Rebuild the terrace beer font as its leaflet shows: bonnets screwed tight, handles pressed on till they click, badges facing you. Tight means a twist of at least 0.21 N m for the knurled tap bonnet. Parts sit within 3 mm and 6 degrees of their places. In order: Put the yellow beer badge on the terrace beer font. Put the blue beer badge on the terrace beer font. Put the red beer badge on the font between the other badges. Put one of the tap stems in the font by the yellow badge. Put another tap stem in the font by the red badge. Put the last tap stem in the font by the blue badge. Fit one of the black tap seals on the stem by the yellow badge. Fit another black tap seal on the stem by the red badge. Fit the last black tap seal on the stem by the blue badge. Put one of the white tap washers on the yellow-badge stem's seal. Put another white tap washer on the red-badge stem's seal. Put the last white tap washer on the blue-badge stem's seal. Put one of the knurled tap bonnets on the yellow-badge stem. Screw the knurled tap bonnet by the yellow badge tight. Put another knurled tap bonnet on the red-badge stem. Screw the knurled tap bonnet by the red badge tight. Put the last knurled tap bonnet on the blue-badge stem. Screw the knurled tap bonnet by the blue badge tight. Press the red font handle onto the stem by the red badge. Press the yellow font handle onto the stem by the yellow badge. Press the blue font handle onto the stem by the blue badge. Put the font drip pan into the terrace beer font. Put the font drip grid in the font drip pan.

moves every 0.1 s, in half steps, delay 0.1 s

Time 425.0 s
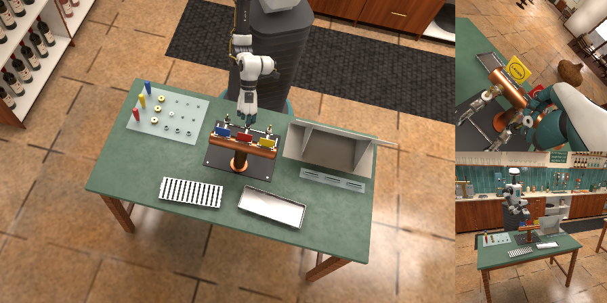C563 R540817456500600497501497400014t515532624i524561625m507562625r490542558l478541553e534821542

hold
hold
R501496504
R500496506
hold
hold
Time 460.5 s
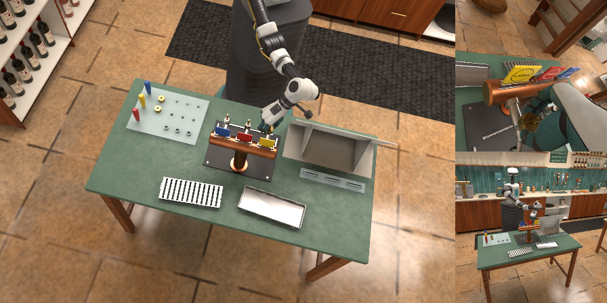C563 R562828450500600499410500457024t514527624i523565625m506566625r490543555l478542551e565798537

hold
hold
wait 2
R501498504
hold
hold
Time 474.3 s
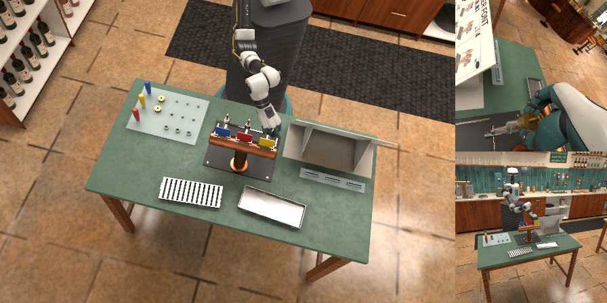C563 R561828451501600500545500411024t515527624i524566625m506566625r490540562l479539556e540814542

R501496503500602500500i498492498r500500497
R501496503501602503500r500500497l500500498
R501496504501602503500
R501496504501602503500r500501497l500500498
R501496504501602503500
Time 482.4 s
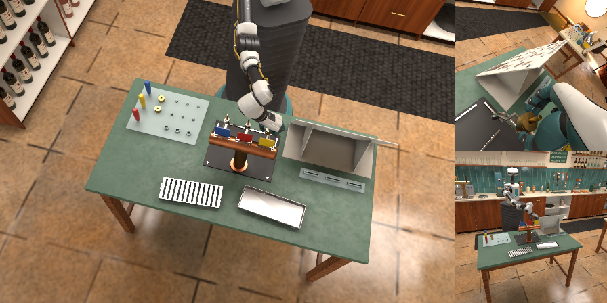C563 R562828450500600500600500501034t515522624i523571625m506572626r490541566l479539560e537789525

R499496504500500500500
hold
hold
R502496505500504500500t500504501i500495500m501494500
R502496505500506500500
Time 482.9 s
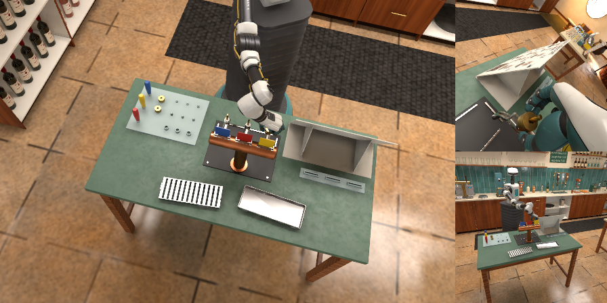C563 R561828451500600500600500500033t515523624i523570625m506571626r490541566l479539560e537789526

R501498504500508500500t500504500i500495500m500494500
R501496503500512500500t500501500i500495500m500499500
R501496504500530500500t500502499i500499500m500498499
R501496504499552502500t500509498i500497499m500495498r500500499l500500499
R499498504499576502500t501514496i499495498m500493497r500500497l500500497
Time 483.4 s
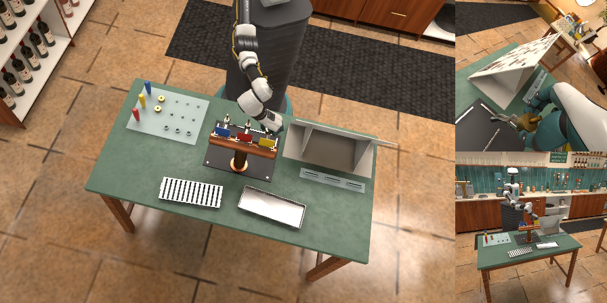C563 R561828451500600500597500478027t515525624i524566626m507567626r490541566l479539560e534798530

R501498503500592500500t502514497i499494498
R501496503498600499500i499493498m499492497r500500497l501500497
R501496503500602500500t502514497i499492498m499491497r499500497l501501497
R501496503500602500500t502516496i498491498
R501496503500602500500m500490497r500500497l500500498
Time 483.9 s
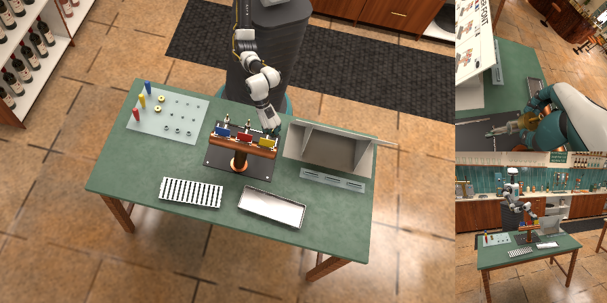C563 R561828451501600500545500411024t515527624i524566625m506567625r490541561l479540555e540814542

R501496503499602502500t502517495r500500497l500500498
R501496503501600503500i499491497l500500498
R501496503501602503500t501517495r500501497l500501498
R501498504501604503500
R501496504499604502500
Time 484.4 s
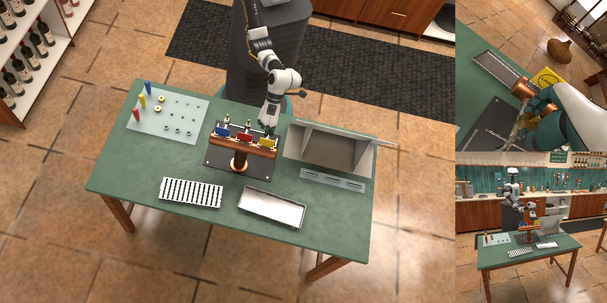C563 R561829451501600500455501410024t516527624i524566625m506566626r490541558l479540552e558812545

R501496504499598502500
R501496504502584501500r499501499l500501499
R501496504502566501500
R499496504500538500500
R501496504499514502500
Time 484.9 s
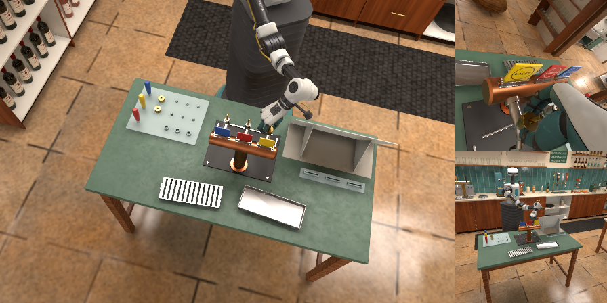C563 R562829450500600500410500457024t516527624i524566625m506566626r490542556l478541551e565799538

hold
R501496504500500500500
Rt501513497i498493498m500493497r500501499
R501496504500496500500t500504499i499498499m500498499r500501500
R501496504500488500500t500499500i500501500m500501500r500499500
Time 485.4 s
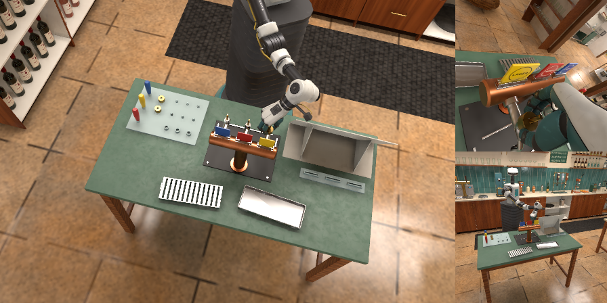C563 R561829451500600500410500457025t516527624i524566625m507566626r490543556l478541551e565799538

R501496504500468500500t500497500i500503500m500503500r500499500
R501496504500446500500t499496500i500504500m500504500
R501496503500424500500i500503500
R501496503501408498500m500503500r500500501l500500501
R499498502500398500500r500499504l501498503
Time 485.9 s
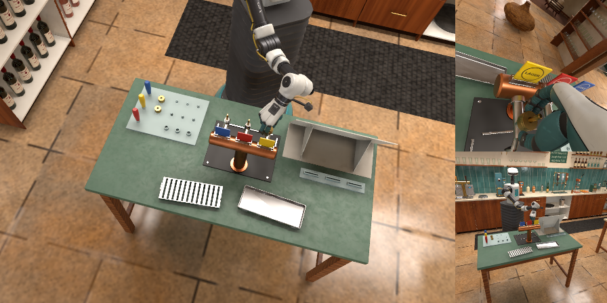C563 R561829451500600501444501417033t516522624i524571625m507571626r490542556l478541551e560810544

R499496502498396499500l501498505
R501496503498398499500r500499507l500499503
R503496503500396500500l500500502
R503496503500396500500m500499500r500500504l500500502
R501494503501398498500r500500502
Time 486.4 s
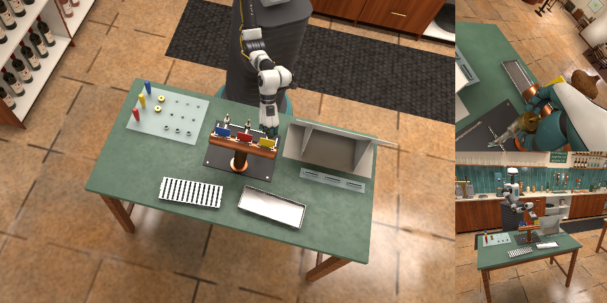C563 R561829451499600500533500406034t515522624i524571625m507572626r490540564l478540556e543815544

R501494503501398498500r500500502
R501496503501398498500l500500502
R501496503501396498500
R501494503501400498500
R501494503501414498500l501500501
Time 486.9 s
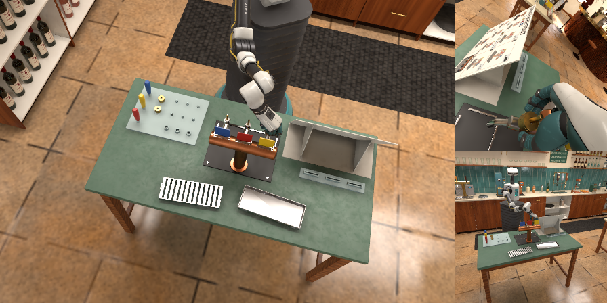C563 R561829451499600500595501470034t515522624i524571625m507571626r490540566l478539558e534801531

R501494503501434498500l501500501
R502494505501462498500
hold
hold
hold
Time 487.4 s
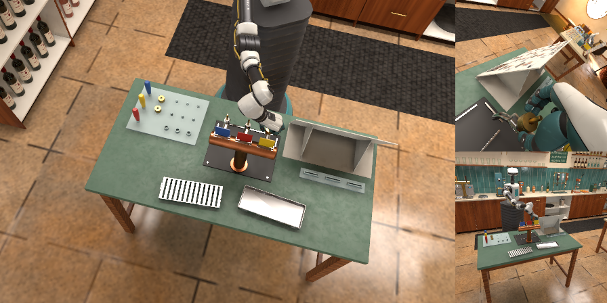C563 R561828451500600500600500501034t515522624i524571625m507571626r490540566l479539559e537789526

R501496503500504500500t500505500i500496500m500494500
R501496503500506500500
R501498504499508502500i500495500m500494499
R501496504499512502500t500499500i500495500m500499499
R501496504500530500500
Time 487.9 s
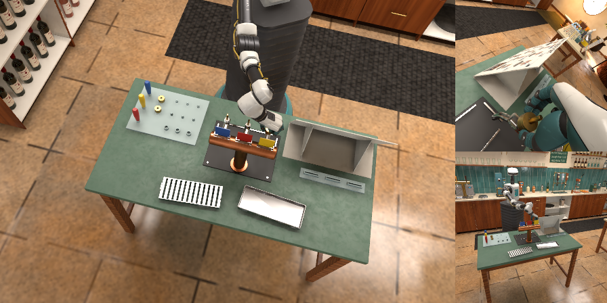C563 R562828451500600500600500495027t515525625i524566625m507567626r490540566l479539559e536792527

R501498504500552500500t500504499i499499500m500497499
R499498504500576500500t501512498i499498499m499494499r500500498l500500499
R499498502500592500500t501517496i498494498m499491497r500500497l500500497
R501498503500600500500t501517495i498491497m499490496
R502498501500602500500t501516496i498490497m500489496r500500497
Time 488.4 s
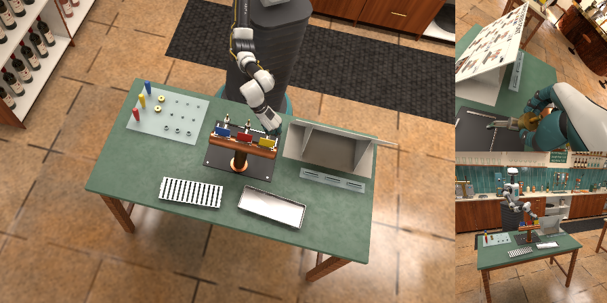C563 R561829451500600500574500433024t515527624i524566625m506567625r490540564l479539557e534809538

R502498501500604500500r500500497l501501498
R501496503499602502500l501501498
R501496503499600502500r500500497l501501498
R499498504499602502500l500500498
R499498504501602503500r500501497l500500498
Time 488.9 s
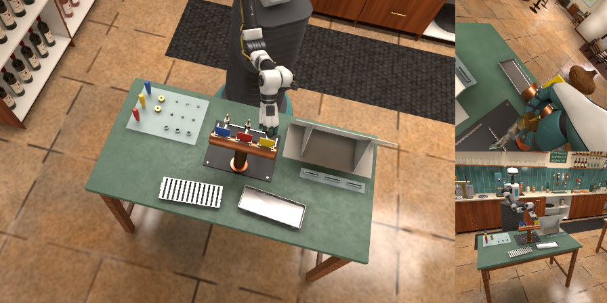C563 R562829451501600500491500400024t515527624i524565625m506566625r490540560l479540554e551815546

R499496504501602503500
R501498504501602503500t500516496r500501498l500501498
R501498504499598502500
R501496504499584502500r500501498
R500496506500566500500t499514496i499493498m500491497l500501499
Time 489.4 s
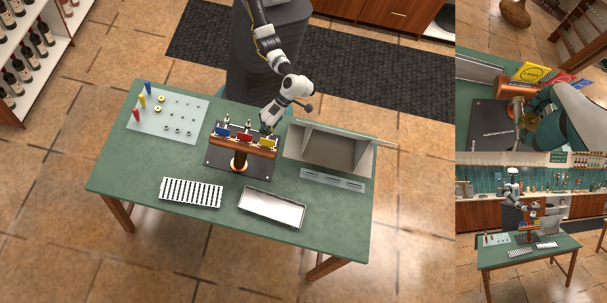C563 R562829450500600499418500443024t516527624i524565625m506566625r490541557l478541552e564803540

R500496506500538500500t499516496i499492498
Ri499491498m500490497r499501499
R500496506502502501500t499516495m499490496
hold
hold
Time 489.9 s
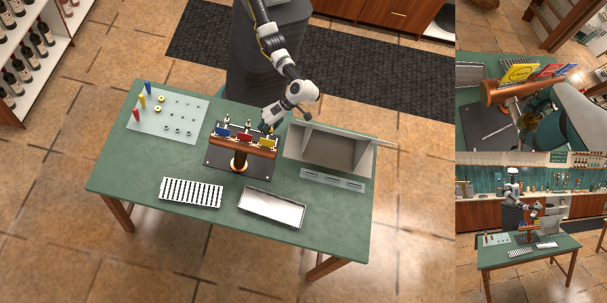C563 R562829450500600500409500458024t515527624i525565625m506566625r490542556l478542551e565799538

R501496504500500500500
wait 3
R501496504500496500500t499514497i498493498m500491497r500501500
R500496506501488498500t500506499i499497499m500496499
R500496506503468499500t500499500i500501500m500501500r500499500
R500498506502446501500t500497500i500503500m500503500r500499500
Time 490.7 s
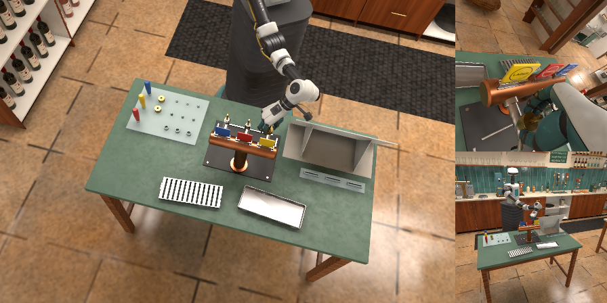C563 R561829450500600499412500453025t516526624i524566626m506566626r490543556l478542551e564801539

R501498504500422500500t499496500i500504500m500505500
R501498503501406498500m500504500
R502496501500398500500
R502496501498396499500
R501496503498396499500i500501500r500499502l500499502
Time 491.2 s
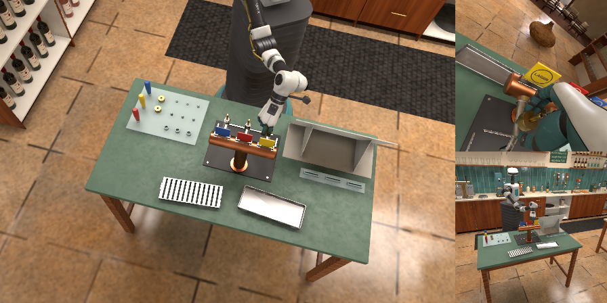C563 R561829451500600501469500405033t515522624i524570626m506571626r490542556l478542551e554814546

R499496502498396499500r500499504l500499503
R501494503501398498500l501498506
R501494503501398498500r500499506l501499503
R501494503501398498500i499500500
R501496503501398498500r500500504l500500502
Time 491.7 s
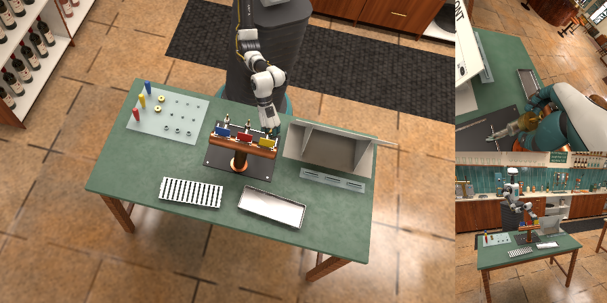C563 R561829451499600500558500419034t515522624i524571626m506571626r490540562l478540556e536811540

R501494503501398498500r500500502
R501494503501398498500r500500502
R501494503501412498500l500500502
R501494504501432498500r500500501
R502494505501462498500
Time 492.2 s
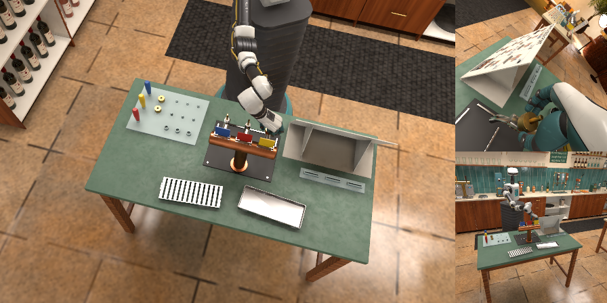C563 R561829450500600500600500490034t515522624i523571626m506571626r490540565l478540558e536792527

Rl501499501
hold
hold
hold
hold
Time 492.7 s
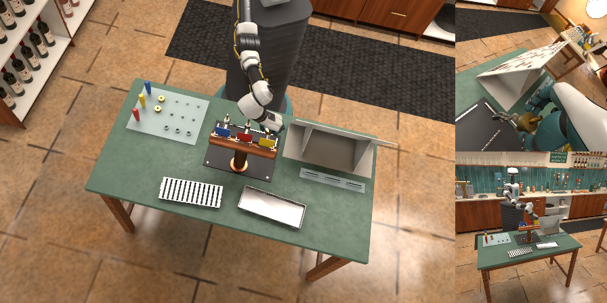C563 R561829451500600500600500501034t515522624i523571626m506571626r490540566l479539560e537789525

R501496504499502502500t500505500i500494500m500495500
R501496504499506502500
R501496504500508500500t500505500i500494500m500494500
R501496503498512499500t500499500i500494500m500497500
R501496504500524500500t500507498i500496498m500496498
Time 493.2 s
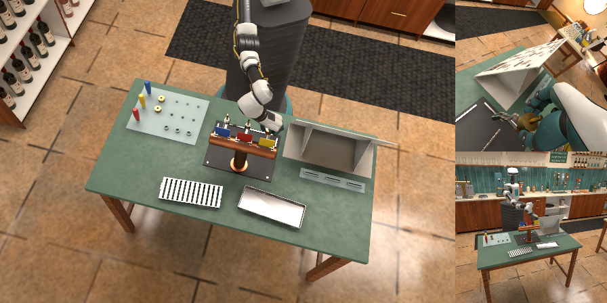C563 R561829451500600500600500495027t515525625i524566626m506567626r490540566l479539560e536792527

R501496504500538500500t502521494i499490497m500491496r500501498l500500498
R499496502500546500500t504531489i498487495m500487494r500500497
R501496503500546500500l501500497
R501496503500546500500t504529489i497485495m499485494r500500497
R503496503498546499500i497484495r500500497l501501497
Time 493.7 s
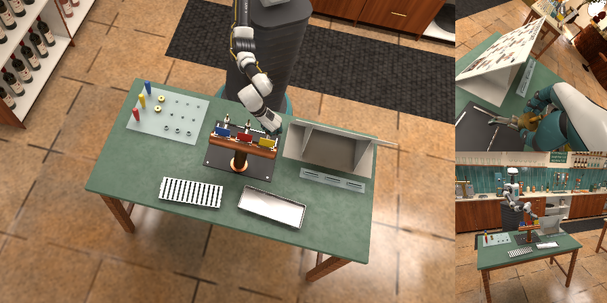C563 R561829451500600500591500458023t515528624i524565625m506566625r490540563l479539557e533803534

R501496503498546499500t504529489
R501496503500544500500t504530489r500500497l500500498
R501496503499544502500t504531488i497483494m500484493l500500498
R501496503499546502500r500501497l500500498
R501496503500546500500t504532487i497482494l500501498
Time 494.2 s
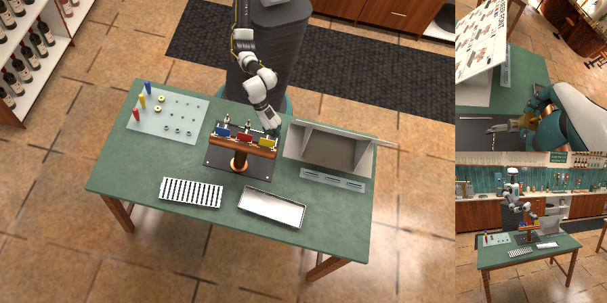C563 R561829451500600500567500425023t515528624i524565625m505566625r490540559l479540553e536811540

R501496503500546500500
R499496502500544500500r500501498l500501499
R499496502499546502500
R499496502499546502500
R499496502499544502500t506532487r499501499l500501499
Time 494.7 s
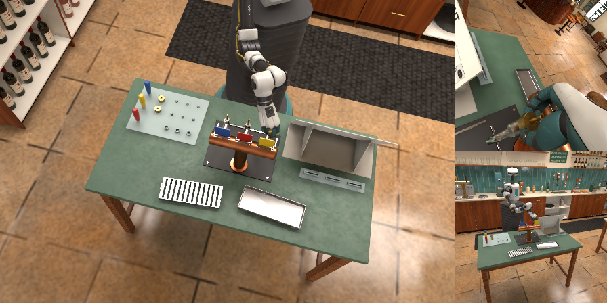C563 R562829451501600500531499405023t513528624i524565625m505566625r490542556l478541552e543815544

R499496502500534500500
R499496504500522500500
R499496504501516503500
R499496504501516503500
R497494503500516500500
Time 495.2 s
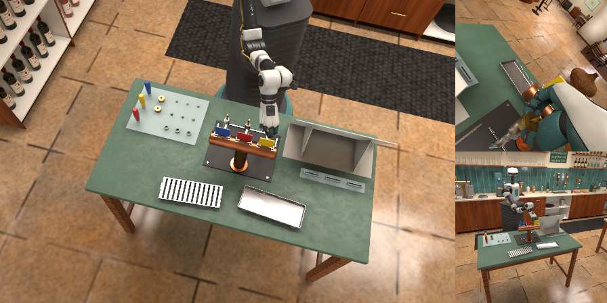C563 R562829451500600500510500400023t512528624i524564625m505566625r490542556l478542551e548815545

R497494503500516500500t509532487m500483493r500501500
R497496503499516502500
R497496503501516503500
R499496504501516503500t510532487
R501496503500500500500
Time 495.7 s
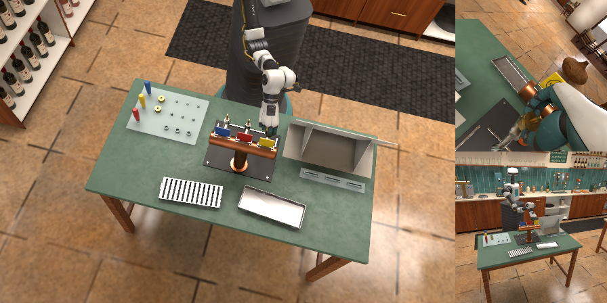C563 R562829451500600500496500400023t512528624i524564625m506567625r490543556l478542551e550815546

hold
Rt511533487
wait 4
Rt511533486i497482493
hold
hold
R501496504500510500500
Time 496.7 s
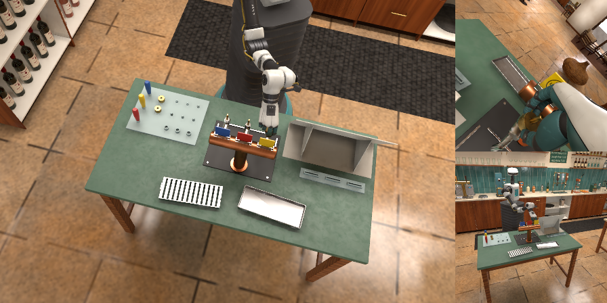C563 R562829451501600500500500400023t514527624i525564625m506566625r490543556l478542551e550815546

R501496503500518500500
Rt511533486
R499496504499506502500
Rt506531487i496484494m500482492
hold
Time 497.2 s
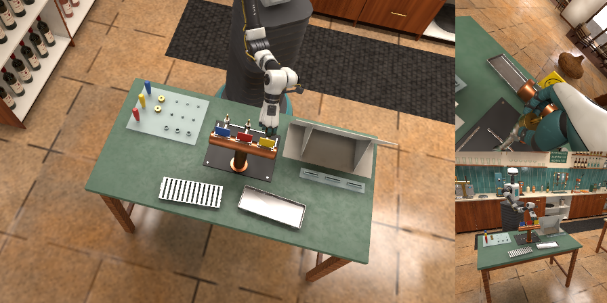C563 R562829450500600499492499400021t519529624i525563625m506566625r490543556l478542551e551815546

hold
R499496504500510500500t504531488
R498496506500518500500
R498496506500514500500
hold
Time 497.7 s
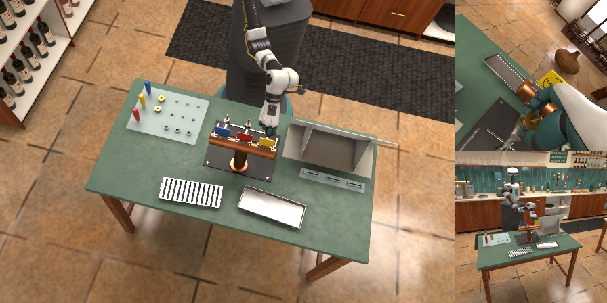C563 R562829450501600499485499401021t518529624i524563625m507567625r490543556l478542551e553815546

hold
R496494505t504524492i498488496m498486494
Rt501508498i499496499m499495498
Rt500499500i500501500m500501500
Rt500497500i500503500m501503500
Rt500495500i499505500m501504500
R499496504500502500500t499490500i500510500m500509500r500498504l501498502
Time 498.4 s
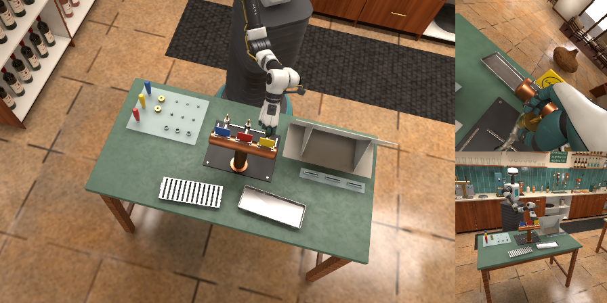C563 R562829451501600499484499401029t517525624i524567626m507570626r490543556l478542551e553815546

Ri499511499m499506499r500499503l501497504
Rt499495500i500508499m499503499r500498507l500499504
R504496501t499499500i500502500l500499503
Rm500499500r500500504
R502496501i500498500r500500502l500500502
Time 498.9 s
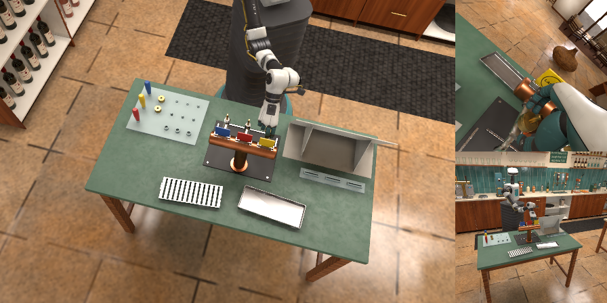C563 R562829451501600499483500401044t516518624i524577625m506576625r490541563l478539556e553814546

R502496501i500499500r500500502l501500502
Rr500500502
Rr500500502l501500502
Rl500500502
hold
R503492503500494500500
R503482503500486500500
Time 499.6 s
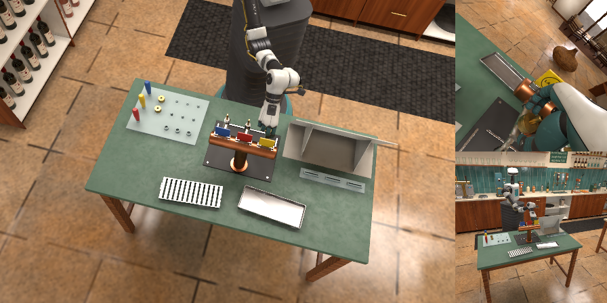C563 R562828450501600499484500401043t515518624i524576625m506575625r490541566l478539559e553814546

R501472503499476502500
R499466502499468502500
R501462503500462500500
R501460503501460498500
R499458504500464500500
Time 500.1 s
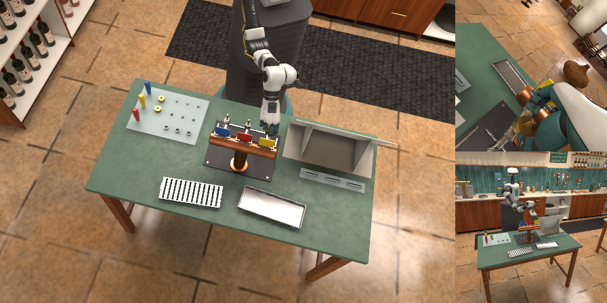C563 R562822450500600500510500400043t515518624i524576625m506575625r490541566l478539559e548812542

R492454506500472500500
R473452512501480498500
R440446520499486497500
R413454525499488497500
R397466528501490498500
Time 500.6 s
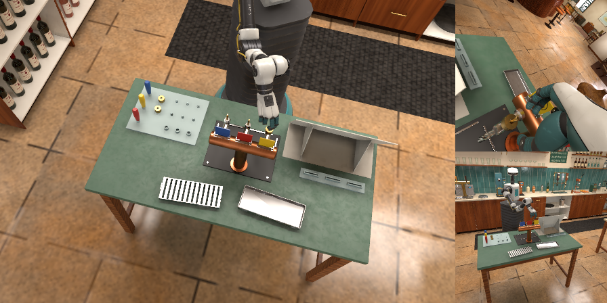C563 R553810453501600499530499405043t515518624i524576625m506575625r490541566l478539559e533810538

R392484526501490496500
R390498524501490496500
R393510522501490496500
R393520522499490496500
R397528522500490494500
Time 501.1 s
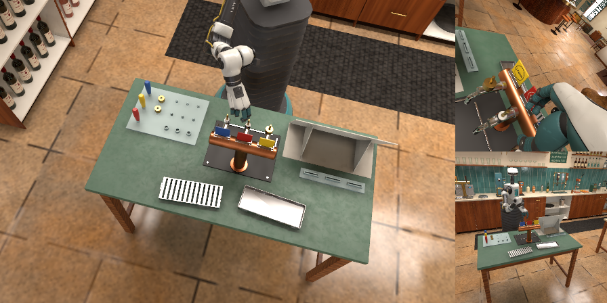C563 R525809458503600500539499408043t515518624i524576625m506575625r490541566l478539559e494804547

R399534522500490494500
R402540521499490496500
R406546522501490496500
R407550523501492498500
R409554524500492500500
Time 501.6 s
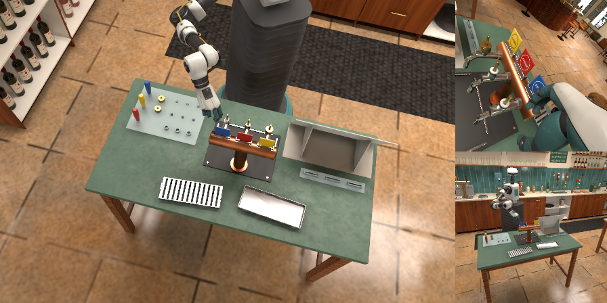C563 R498821464507600501548498412043t515518624i524576625m506575625r490541566l478539559e466783563

R412556527500492500500
R416558530500492500500
R416560535499492502500
R419562538499492502500
R422562543499492504500
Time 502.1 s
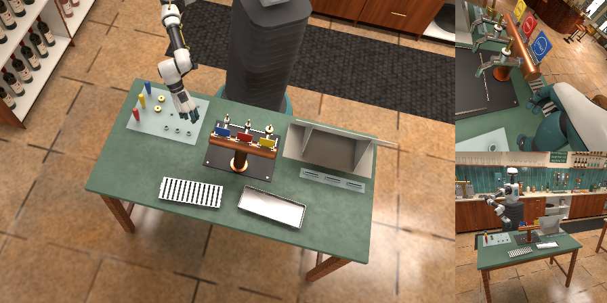C563 R475837471506600501554498416043t515518624i524576625m506575625r490541566l478539559e459769567

R427562547499492504500
R427560553499492504500
R431560559501492504500
R434558564500494506500
R439556568498494506500
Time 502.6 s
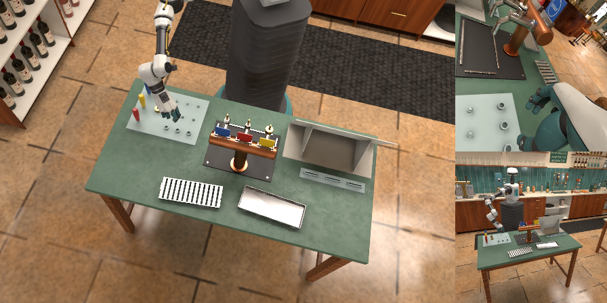C563 R455854483503600501560499420043t515518624i524576625m506575625r490541566l478539559e459772570

R440554575499492504500
R445552580501492504500
R455546575501494503500
R466540569499494502500
R482532547
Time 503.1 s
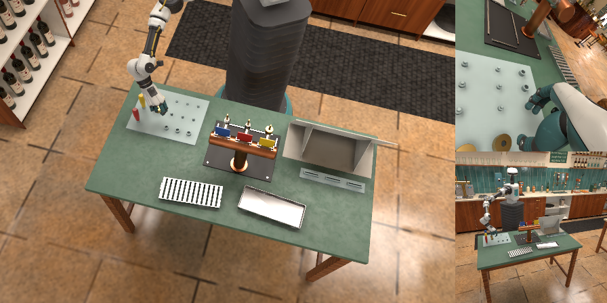C563 R439869501500600500564500423043t515518624i524576625m506575625r490541566l478539559e458777574

R493526525
R504516506
R506506502
hold
hold
